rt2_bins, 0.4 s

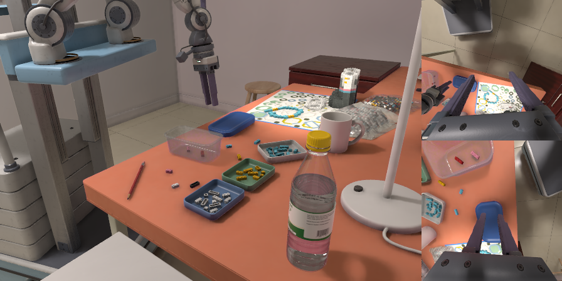R 690 -23 853, 15 -5 -99, -80 58 -15, 27. L 564 240 1062, 0 0 -100, 0 100 0, 80. Camera 1021 -972 1173, -31 86 -41, 95 32 -4

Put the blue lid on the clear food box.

0 135 164 114 120 119 161 169 128 128 128 128 128 128 0
